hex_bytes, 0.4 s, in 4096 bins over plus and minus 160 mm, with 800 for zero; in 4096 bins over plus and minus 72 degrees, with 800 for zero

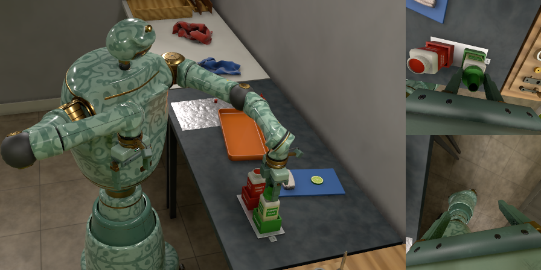R -175 927 1105, 0 100 0, -62 0 -79, 110. L 262 1057 1192, 0 100 -1, 26 0 -97, 46. Base. Camera 2053, 2 57 82, 100 -4 0

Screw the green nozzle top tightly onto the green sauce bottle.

8008008008008008000007FF8047FE8047FE941A26800800800
